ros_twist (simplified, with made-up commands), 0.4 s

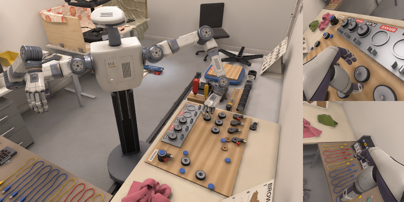R 379 -365 416, 0 0 -100, 100 0 0, 96, tips 15 -12 123, 21 106 124, 4 106 125, -13 107 122, -28 104 102. L 279 513 61, 0 -1 -100, -44 90 0, 59, tips 15 -10 124, 24 -83 126, 7 -84 125, -10 -40 66, -22 -39 59. Base. Camera 1268 -71 959, -80 17 -58, 25 97 -5

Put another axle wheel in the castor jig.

right_twist: {linear: {x: 0.000, y: 0.000, z: 0.000}, angular: {x: 0.00, y: 0.00, z: 0.00}}
right_gripper: {position: 0.096}
right_thumb: {thumb_x: 0.000, thumb_y: 0.000, thumb_z: 0.000}
right_index: {index_x: 0.000, index_y: 0.000, index_z: 0.000}
right_middle: {middle_x: 0.000, middle_y: 0.000, middle_z: 0.000}
right_ring: {ring_x: 0.000, ring_y: 0.000, ring_z: 0.000}
right_little: {little_x: 0.000, little_y: 0.000, little_z: 0.000}
left_twist: {linear: {x: 0.000, y: 0.000, z: -0.060}, angular: {x: 0.03, y: 0.01, z: 0.02}}
left_gripper: {position: 0.049}
left_thumb: {thumb_x: 0.000, thumb_y: -0.011, thumb_z: 0.000}
left_index: {index_x: -0.002, index_y: 0.010, index_z: 0.000}
left_middle: {middle_x: 0.000, middle_y: 0.010, middle_z: 0.000}
left_ring: {ring_x: 0.000, ring_y: 0.000, ring_z: 0.000}
left_little: {little_x: 0.000, little_y: 0.000, little_z: 0.000}
cmd_vel: {linear: {x: 0.000, y: 0.000}, angular: {z: 0.000}}
